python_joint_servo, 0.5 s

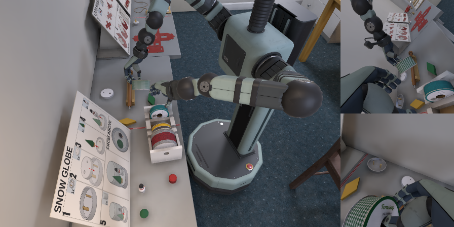R joints 138 26 40 111 41 -4 30, 527 -126 130, -3 46 -89, 83 -48 -28, 24, tips 13 20 105, 18 57 106, 3 57 105, -11 51 103. L joints 139 45 47 116 17 -21 -84, 471 80 200, 20 -16 -97, -21 96 -20, 53, tips 12 -7 104, 17 -72 105, 3 -72 105, -10 -72 102. Torso joints 651. Base. Camera 653 647 839, -23 -59 -77, -93 36 0
right.servo_j([2.408, 0.451, 0.701, 1.939, 0.723, -0.064, 0.532])
right.gripper.move(0.024)
right.move_thumb(0.013, 0.020, 0.105)
right.move_index(0.018, 0.057, 0.106)
right.move_middle(0.003, 0.057, 0.105)
right.move_ring(-0.011, 0.051, 0.103)
left.servo_j([2.433, 0.786, 0.821, 2.025, 0.302, -0.364, -1.458])
left.gripper.move(0.053)
left.move_thumb(0.012, -0.007, 0.104)
left.move_index(0.017, -0.072, 0.105)
left.move_middle(0.003, -0.072, 0.105)
left.move_ring(-0.010, -0.072, 0.102)
torso.move(0.651)
base.move(0.000, 0.000, 0.000)

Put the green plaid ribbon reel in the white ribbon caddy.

right.servo_j([2.198, 0.505, 0.849, 1.965, 0.310, 0.238, 0.528])
right.gripper.move(0.009)
right.move_thumb(0.013, 0.032, 0.102)
right.move_index(0.017, 0.049, 0.104)
right.move_middle(0.003, 0.054, 0.104)
right.move_ring(-0.010, 0.050, 0.103)
left.servo_j([2.527, 0.683, 0.780, 1.958, 0.325, -0.572, -1.782])
left.move_middle(0.003, -0.073, 0.105)
base.move(0.000, 0.000, -0.001)
